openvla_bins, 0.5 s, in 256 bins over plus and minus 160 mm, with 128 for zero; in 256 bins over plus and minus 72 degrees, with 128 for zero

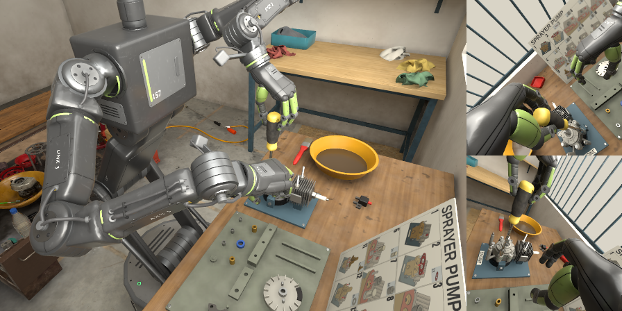R 78 81 663, 15 58 80, 82 -52 22, 46, tips 15 16 124, 23 77 125, 6 77 125, -10 40 66, -21 39 59. L 98 -81 730, 3 80 60, -81 -33 48, 23, tips 19 -28 124, 23 -66 125, 4 -66 125, -13 -61 121, -27 -63 109. Base. Camera 1476, -2 -80 -60

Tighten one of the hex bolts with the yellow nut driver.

128 128 128 128 128 128 121 128 128 128 128 128 128 128 128 128 128 128 128 128 128 128 128 128 128 128 140 138 23 127 128 128 128 128 128 128 128 128 128 128 128 128 128 128 128 128 128
